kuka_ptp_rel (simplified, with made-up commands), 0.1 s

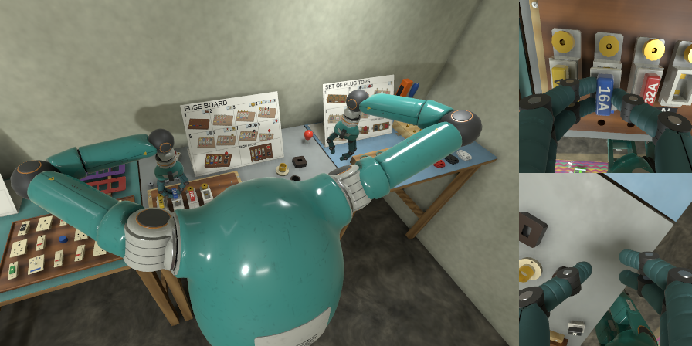R joints 53 117 -51 122 -72 75 -8, 300 -449 171, 0 -1 -100, -85 -53 0, 27, tips 0 -22 145, 12 21 147, -12 21 147. L joints 81 68 -70 127 -91 85 -11, 352 184 107, 1 0 -100, 3 -100 0, 9, tips 0 12 145, 12 -14 146, -12 -14 146. Torso joints 485. Base. Camera -305 159 856, 63 -29 -72, -35 -93 6

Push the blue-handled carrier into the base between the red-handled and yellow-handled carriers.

L: PTP_REL {A1 0.03, A2 -0.09, A3 0.00, A4 0.15, A5 0.10, A6 0.05, A7 -0.25}
L: GRIP(0.0)
